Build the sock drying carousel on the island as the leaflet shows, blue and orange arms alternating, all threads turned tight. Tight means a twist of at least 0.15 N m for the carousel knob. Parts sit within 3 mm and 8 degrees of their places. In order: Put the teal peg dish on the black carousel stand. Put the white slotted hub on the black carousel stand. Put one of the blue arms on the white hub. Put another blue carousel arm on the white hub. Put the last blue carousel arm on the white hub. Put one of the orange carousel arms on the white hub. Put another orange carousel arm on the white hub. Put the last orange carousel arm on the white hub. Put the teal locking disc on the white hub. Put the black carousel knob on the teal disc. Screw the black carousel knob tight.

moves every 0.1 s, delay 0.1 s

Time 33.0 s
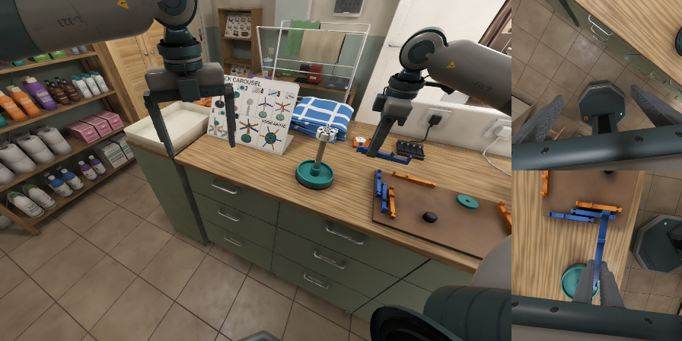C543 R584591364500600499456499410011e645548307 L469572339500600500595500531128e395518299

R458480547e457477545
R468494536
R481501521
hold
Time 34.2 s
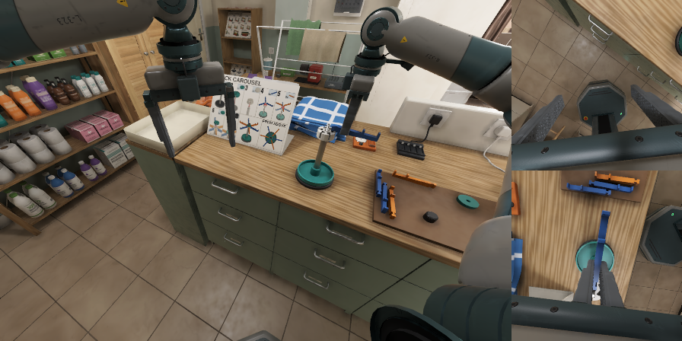C543 R570586381500600500456500410011e630540324 L469572339500600500595500531128e395517299

R500513498
R500516499
R499517499
R499515499
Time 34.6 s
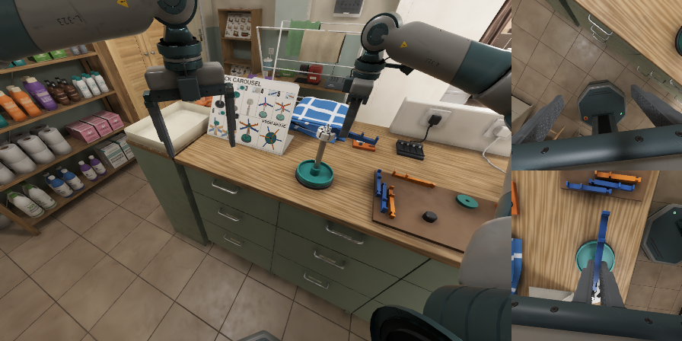C543 R570588381499600501456501410012e630541324 L469572339500600500595500531128e395518300

hold
hold
hold
hold
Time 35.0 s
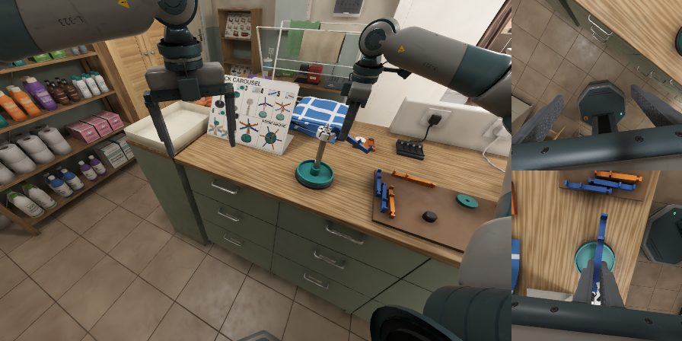C543 R570590381500600501456500410011e631542324 L469572339500600500595500531128e395518299

R499497499
R499489499
R498482499
R498478498
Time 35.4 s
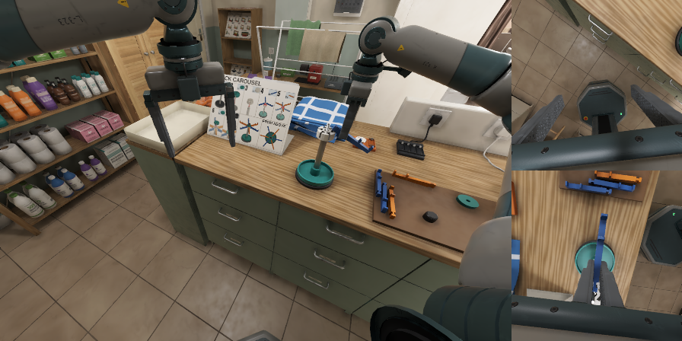C543 R570589381500600500456500410011e630541324 L469572339500600500595500531128e395518299

R499481497
hold
hold
hold
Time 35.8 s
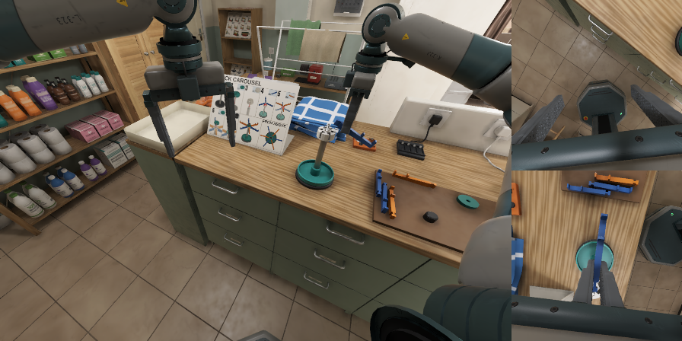C543 R570584381500600500456500410011e629539324 L469572339500600500595500531128e395517299

hold
hold
R499496498498500495500
R500494498495500489500e479484515
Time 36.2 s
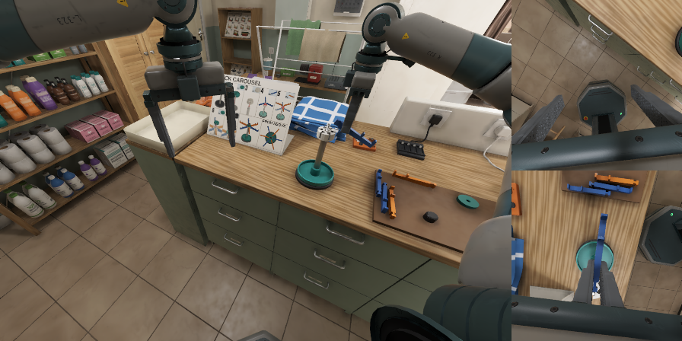C543 R570584381500600500456500410011e629539324 L469572339500600500595500531128e395517299

R500491498490500481500e463469523
R500489498488500476500e453460526
R500488498488500476500e452460523
R501488498491500480500e458466518
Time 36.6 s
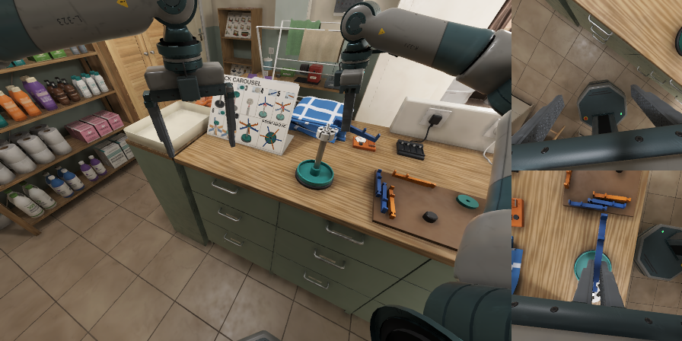C543 R570582381519598490457499410011e621532330 L469572339500600500595500531128e395517299

R502491498494500486500e471478511
hold
R501497498499500497500
hold
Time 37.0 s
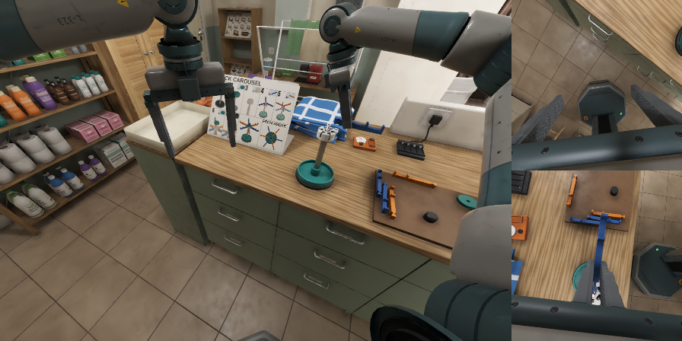C543 R571580380533593484456500410011e611524333 L469572339500600500595500531128e395517299

hold
hold
hold
hold
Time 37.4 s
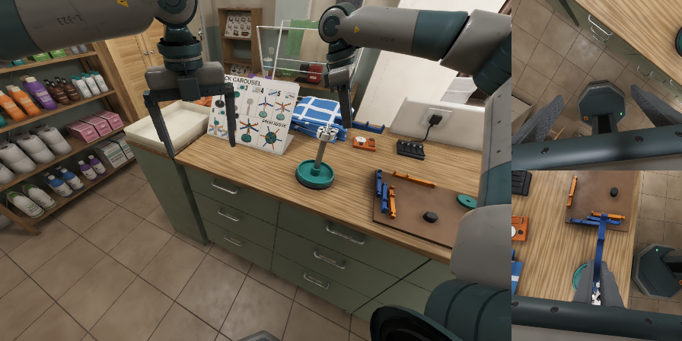C543 R571580380534593483456500410011e611523334 L469572339500600500595500531128e395517299

R499499498
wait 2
R498505498e497497501
R498511498500499500500e496494500
R498516499e496492499
R499518499e495492499
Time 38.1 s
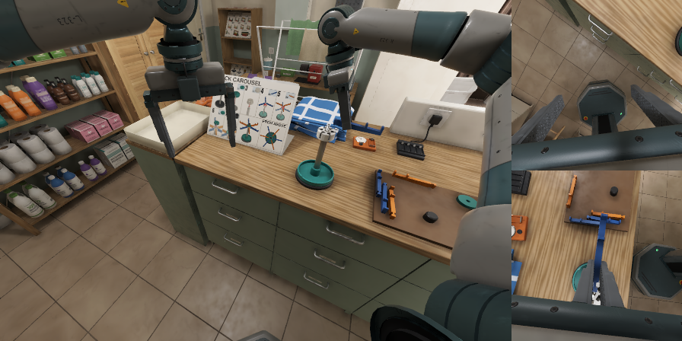C543 R570581380534593483457500410011e610523333 L469572339500600500595500531128e395517299

R499517499e496495500
R499516498
R499516498
R500517498
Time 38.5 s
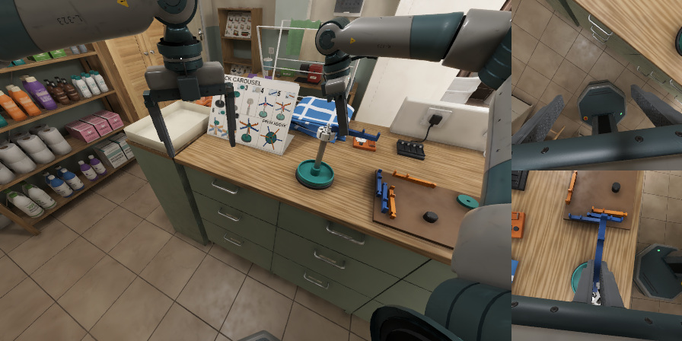C543 R570587380534593484457500410011e610520333 L469572339500600500595500531128e395517299

R499516498500501500500
R499514499
hold
hold
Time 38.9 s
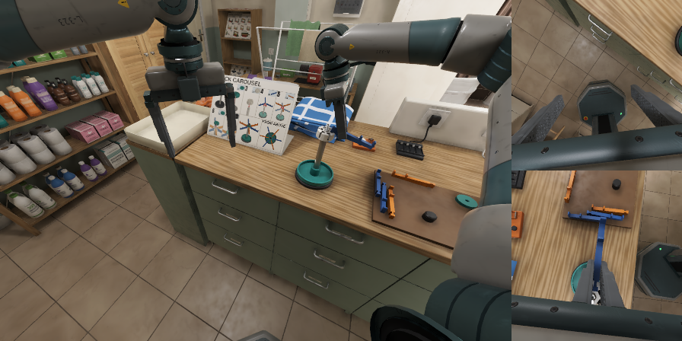C543 R570589381533593485457501410012e610522334 L469572339500600500595500531128e395518300

hold
hold
R499498499
R499490500500499500500
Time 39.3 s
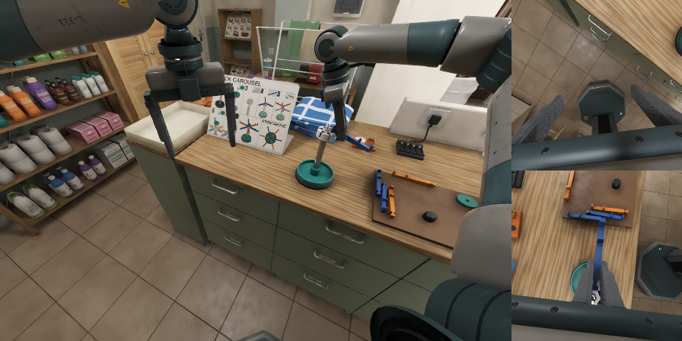C543 R570590381533593484457500410011e610522334 L469572339500600500595500531128e395518300

R499482500
R499477499500499500500
R499481497
R500488497
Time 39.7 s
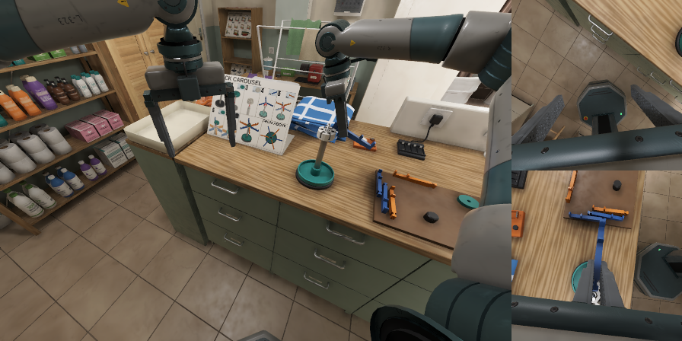C543 R570587380533593484457500410011e610520332 L469572339500600500595500531128e395517298

hold
hold
hold
hold
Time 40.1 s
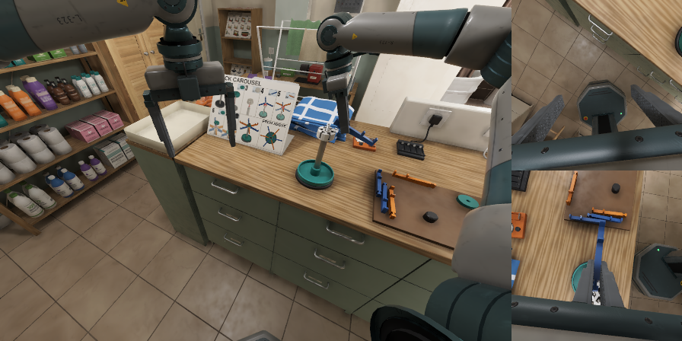C543 R570584381533593484457500409011e610520332 L469572339500600500595500531128e395517299

R500487497500500499500
R504479493
R515491479499500497500
R528512463497500494500e525507486
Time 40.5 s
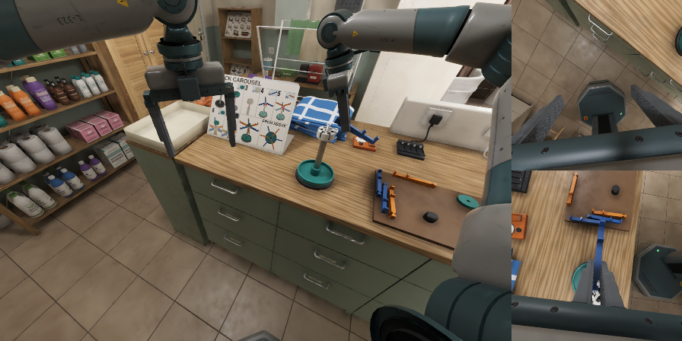C543 R571582380534593484458500409011e610519332 L469572339500600500595500531128e395517299

R539533451496500492500e535517482
R544543445495501491500e539523480
R545547443495501492500e540529479
R545548442495501491500e539531478
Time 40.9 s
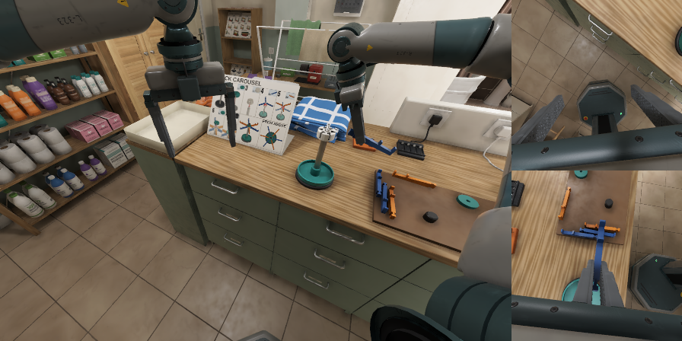C543 R581588368540590482458501409011e620522326 L469572339500600500595500531128e395517299

R544548441495501491500e537533477
R544548441495501491500e536535476
R545548442495501491500e535536474
R545548442495501492500e533537472
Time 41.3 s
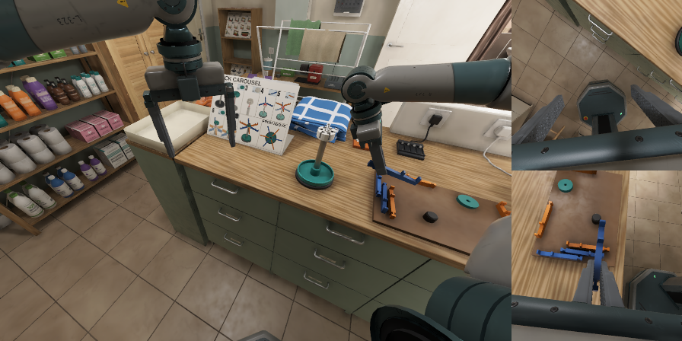C543 R596604350549584477457500410011e633532319 L469572339500600500595500531128e395517299

R545548442496501492500e531538470
R542546445496500492500e529540470
R532544457497500493500e520536479
R520541471
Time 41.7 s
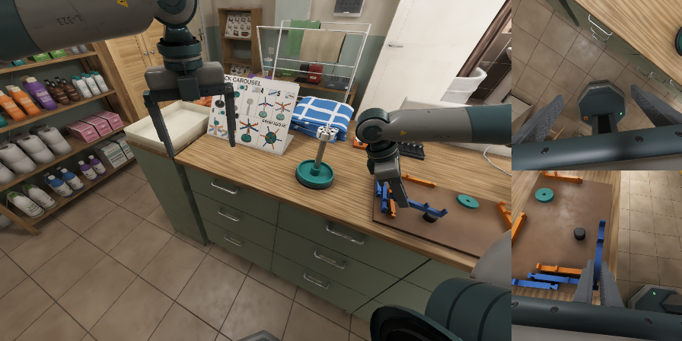C543 R610619333556578473456500410011e643545309 L469572339500600500595500531128e395517299

R510538485
R504534493e498517504
R501528497500500500500
R500521498
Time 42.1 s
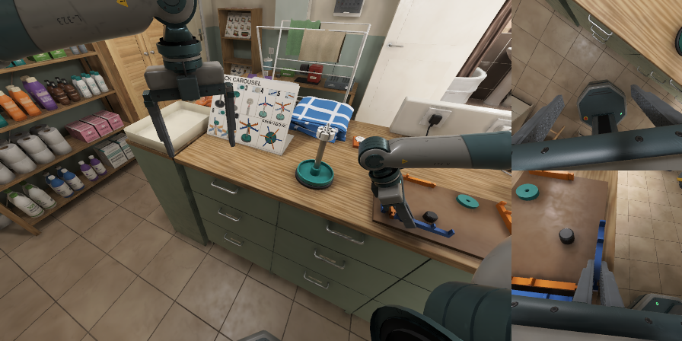C543 R616632327559575471456500410011e646552307 L469572339500600500595500531128e395517299

R500512499
hold
R500509498
R500509498500500502510
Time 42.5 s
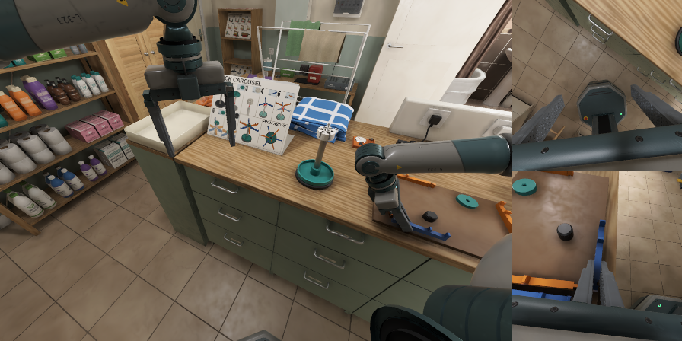C543 R616635327560574471456501410011e645554309 L469571339500600500595500531128e395517300

R500509498500500502509
hold
hold
R500509496501501503500
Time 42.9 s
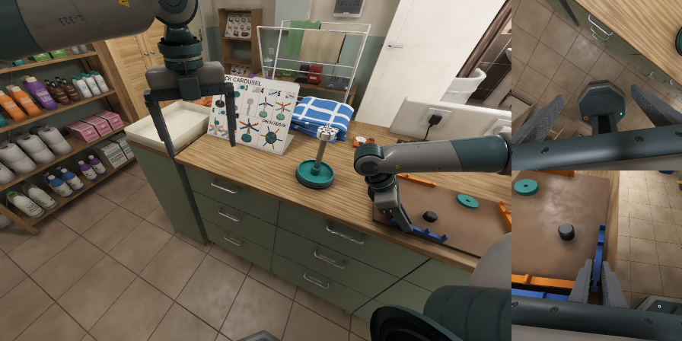C543 R616635327561574471457501410019e645553310 L469572340500600500595500531128e396518300

hold
hold
hold
R500496496
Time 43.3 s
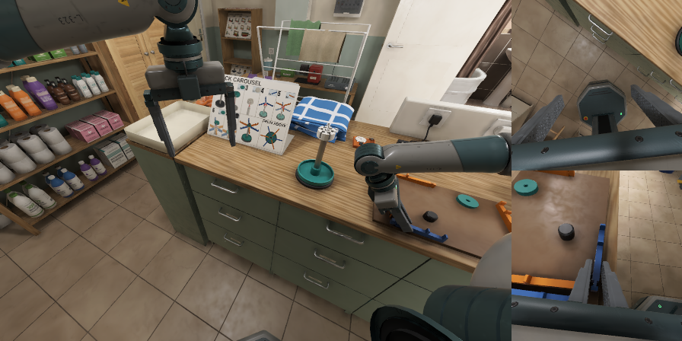C543 R616635327561574471457501410019e645553310 L469571339500600500595500531128e396517300

R499484497502501506508
R499477497506501514500
R498473498511500522500
R498478497515500529500
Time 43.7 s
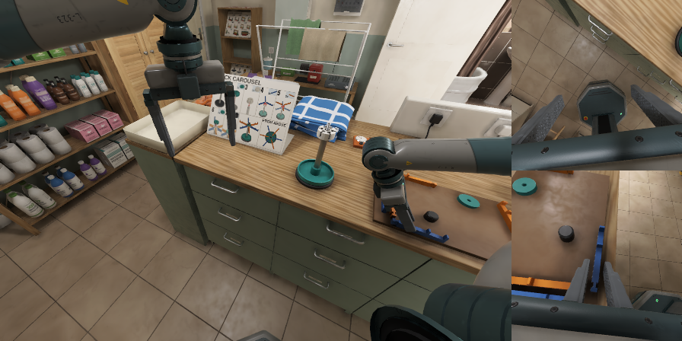C543 R616631326554580473456500410027e648554303 L469571339500600500595500531128e395517298

R498485498517500532500e533537414
R498490500517500533500e526538413
R498492501517500532500
R498497501514500527500
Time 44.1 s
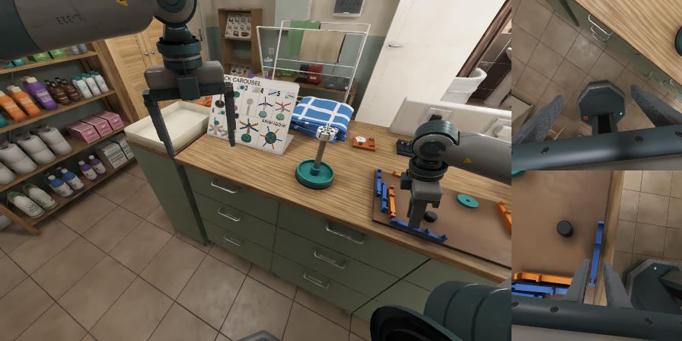C543 R615627327523597488456499410027e659566278 L469572339500600500595500531128e395517299

R499501500511500520500
R499503500507500512500
hold
hold
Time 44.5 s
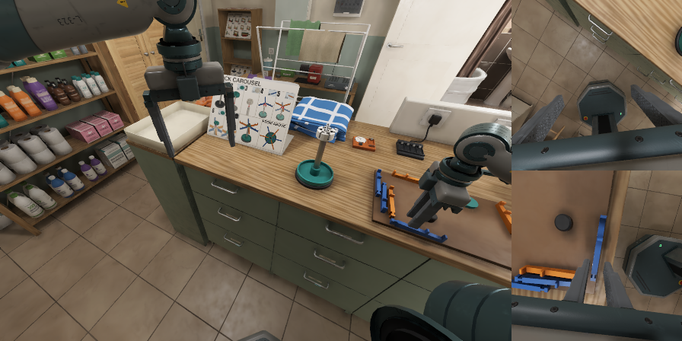C543 R615627327501600499456500410027e662575260 L468572339500600500595500531128e394518299

hold
hold
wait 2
R498508499
R497518500500501500500
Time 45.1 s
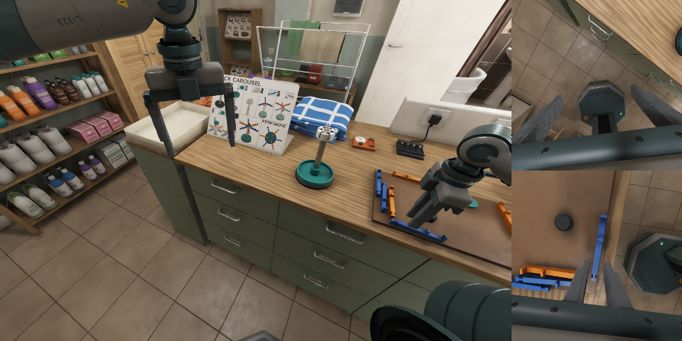C543 R615628327500600500456500410027e662576258 L468572339500600500595500531128e395518299

R497525500
R498525499e500502498
R499518499
R500510498
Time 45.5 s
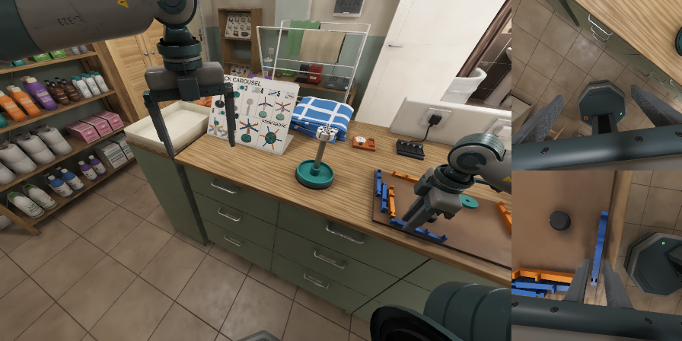C543 R614634327500600500455500411027e662575258 L469572339500600500595500531128e395518299

hold
R499500499500500500473
R499499499
R499499499
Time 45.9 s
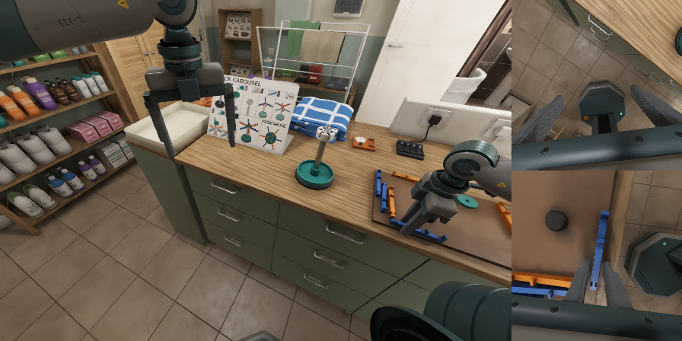C543 R614637327500600500455500411013e662576257 L468572339500600500595500531128e395518299

hold
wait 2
R499486499
R498472501
R490455511
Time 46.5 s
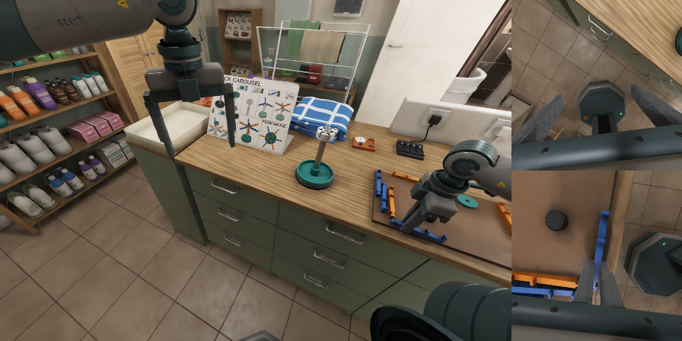C543 R614637327500600500455500411011e662576258 L468572339500600500595500531128e395518299

R480445522e497481544
R469441536500500500500
R462442546500499500500
R457444551
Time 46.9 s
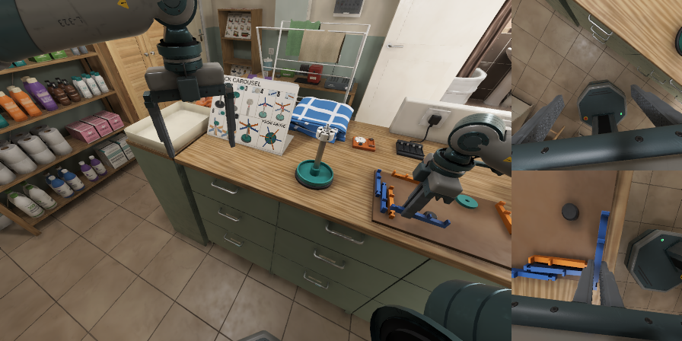C543 R609622333500600500455500411011e661571268 L468572339500600500595500531128e394518299

R455445552
R454445553501499500500
R454446553
R453447554
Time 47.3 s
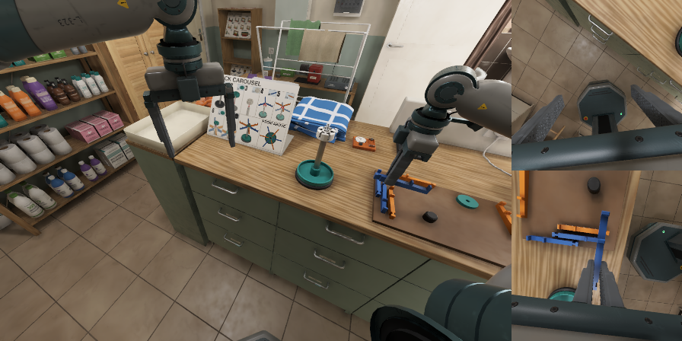C543 R596605349500600499456499410011e655556291 L468572339500600500595500531128e395518299

R453449555501499500500e457450559
R451455556e452453557
R452465556501499500500e450459553
R459480547
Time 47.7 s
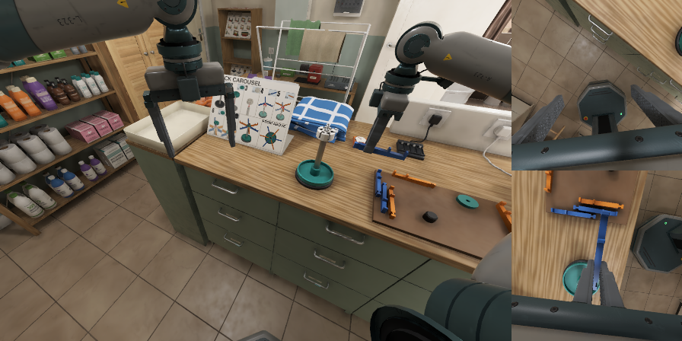C543 R582589367500600499457499410011e642540310 L469572339500600500595500531128e395518299

R469495535
R482502521
hold
hold
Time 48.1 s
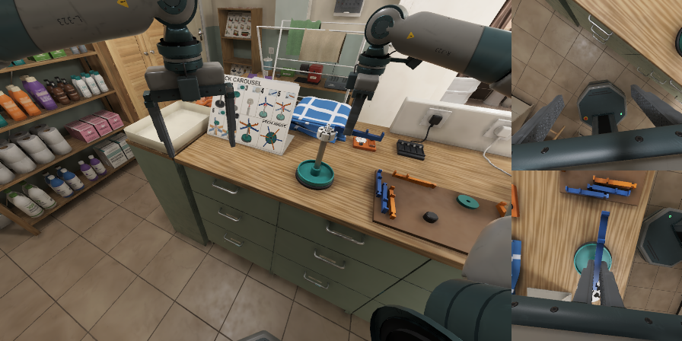C543 R571585380501600499457500410011e631533321 L469572339500600500595500531128e395517299

hold
hold
hold
R499500499
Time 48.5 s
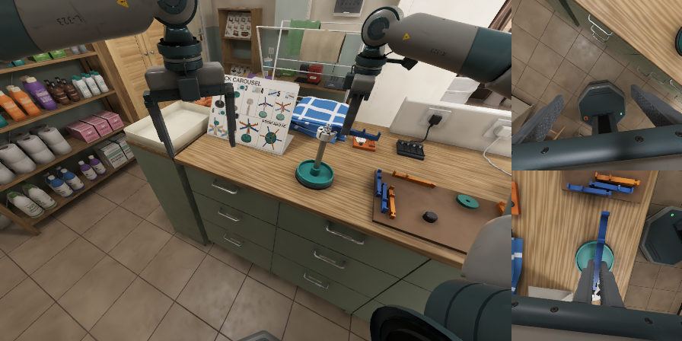C543 R570585381500600500457500410011e630533322 L469572339500600500595500531128e395517299

R499501499
R500503499
R500505498
R499504498
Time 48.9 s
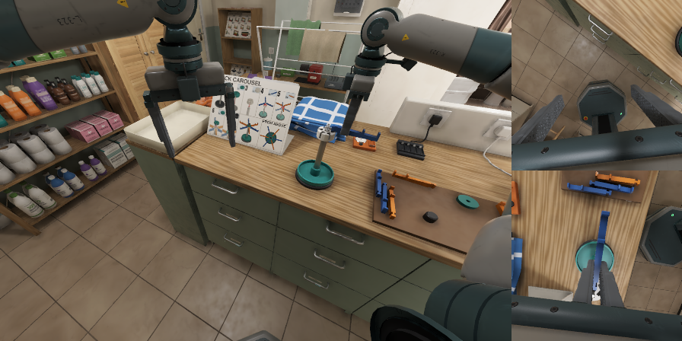C543 R570586381500600500457500410011e630533322 L469572339500600500595500531128e395517299

R499502498
hold
hold
hold
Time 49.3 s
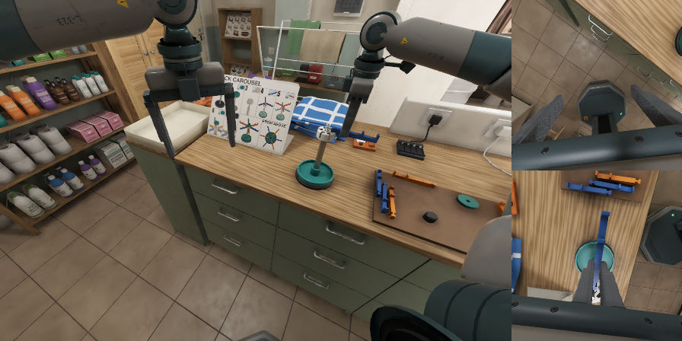C543 R570587381500600500457500410011e630534322 L469572339500600500595500531128e395517299

R499502498
R499506498500501500500
R499510498
R499511498500501500500
R499508498500501500500
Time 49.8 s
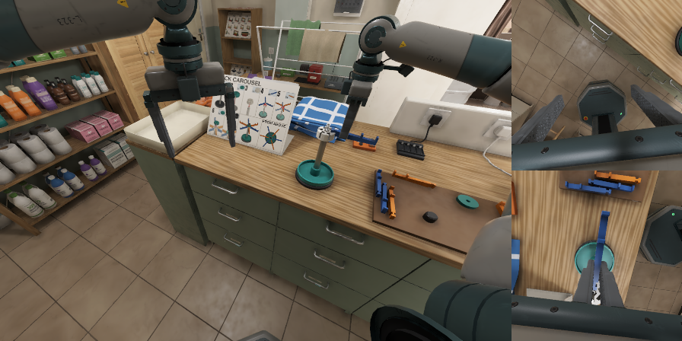C543 R570589381500600500457500410011e630535322 L469572339500600500595500531128e395517299

hold
R499501499
hold
hold
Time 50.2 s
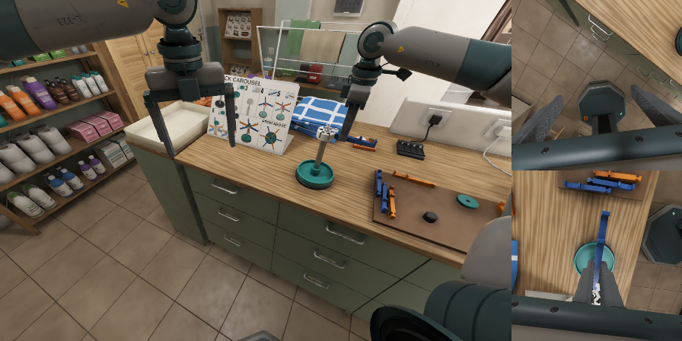C543 R570591381500600500456500410011e631536322 L469572339500600500595500531128e395517299

R499499499500500500514
hold
hold
hold
hold
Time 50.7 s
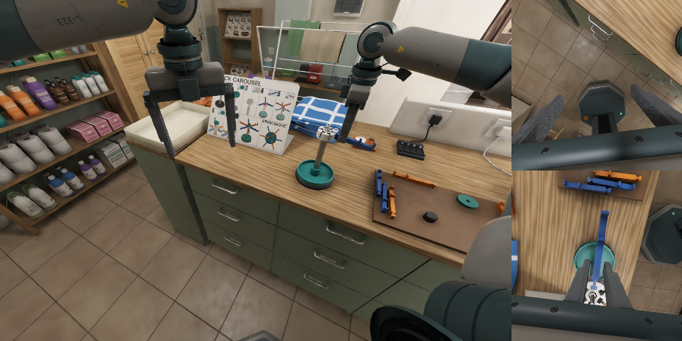C543 R570591381500600500456500410025e631536322 L469572339500600500595500531128e395517299

hold
R499487498
R502475498500499500500
R513462498501492500500
R528458496500483500500e506490490
R548469495500470500500e517500481
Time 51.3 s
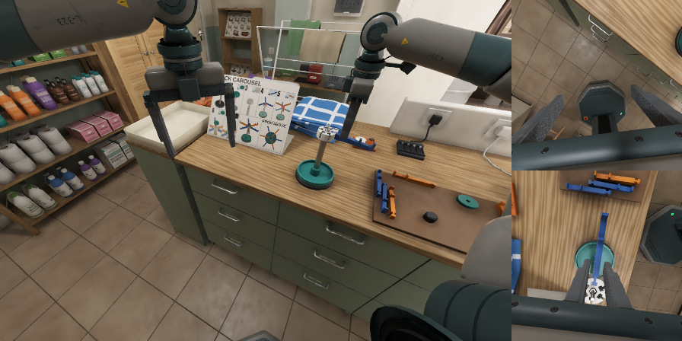C543 R571586381500600500458500409025e630534322 L469572339500600500595500531128e395517299

R563488494500460500500e525511475
R569514494500452500500
R566534494500447499500
R557552494500446499500
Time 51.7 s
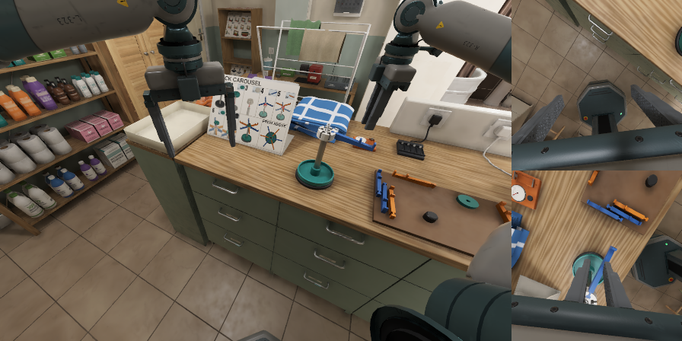C543 R588580380499600500494500400025e638536314 L469572339500600500595500531128e395517299

R547563495500448499500
R540570495500449499500
R537572496500450499500
R535572496501451500500
